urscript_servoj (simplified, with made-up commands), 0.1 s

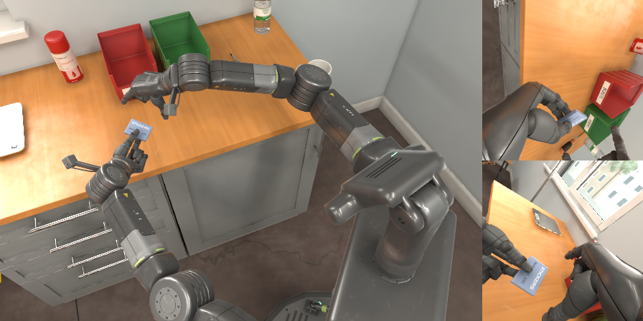R joints 97 41 -70 79 -123 63 -152, 696 -237 167, 32 -4 -95, 93 18 31, 71, tips 15 -12 123, 15 105 124, 7 44 75, -10 40 66, -22 39 59. L joints 86 -8 -53 31 -88 54 -70, 699 -176 119, 13 -99 7, -32 3 95, 4, tips 15 -37 124, 24 -56 126, 6 -56 125, -10 -41 58, -22 -41 52. Torso joints 229. Camera 156 308 902, 25 -53 -81, -92 -40 -3
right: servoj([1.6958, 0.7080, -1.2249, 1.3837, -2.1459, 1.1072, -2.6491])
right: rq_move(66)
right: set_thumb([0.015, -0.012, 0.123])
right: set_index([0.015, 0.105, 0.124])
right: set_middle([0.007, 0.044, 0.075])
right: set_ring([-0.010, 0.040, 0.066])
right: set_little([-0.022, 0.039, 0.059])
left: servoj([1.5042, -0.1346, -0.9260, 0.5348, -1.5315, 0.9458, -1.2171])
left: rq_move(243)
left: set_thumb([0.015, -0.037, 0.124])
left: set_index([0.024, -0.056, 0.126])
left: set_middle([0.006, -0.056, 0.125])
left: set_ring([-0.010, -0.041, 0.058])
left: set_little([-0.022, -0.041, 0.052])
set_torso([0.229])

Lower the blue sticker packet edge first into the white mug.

right: servoj([1.6879, 0.7321, -1.2140, 1.4120, -2.1416, 1.1028, -2.6233])
right: rq_move(112)
right: set_thumb([0.016, 0.003, 0.125])
right: set_index([0.015, 0.092, 0.126])
right: set_middle([0.007, 0.044, 0.074])
right: set_little([-0.021, 0.038, 0.059])
left: servoj([1.4994, -0.1248, -0.9354, 0.5623, -1.5422, 0.9383, -1.1877])
left: rq_move(255)
left: set_thumb([0.016, -0.044, 0.123])
left: set_index([0.023, -0.053, 0.124])
left: set_middle([0.007, -0.053, 0.124])
left: set_ring([-0.011, -0.041, 0.057])
left: set_little([-0.021, -0.041, 0.052])
